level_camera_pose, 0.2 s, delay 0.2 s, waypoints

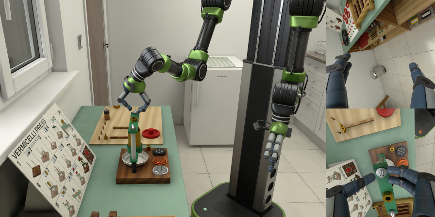R -115 455 1108, -3 100 1, 99 3 -10, 23, tips 0 -19 128, 12 21 132, -12 21 132. L 365 515 820, -34 70 -63, 33 71 62, 126, tips 0 75 145, 12 -74 147, -12 -74 147. Base. Camera 683, 0 37 93, 100 -1 0
R471614527497600501599503490023t500500500i500500500m500500500 L591629455466570437533571562126t500500500i500500500m500500500 B500500500

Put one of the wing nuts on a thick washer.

R471608527497600502599504490038t500491501i500507499m500506499 Lm500499500 B500500501
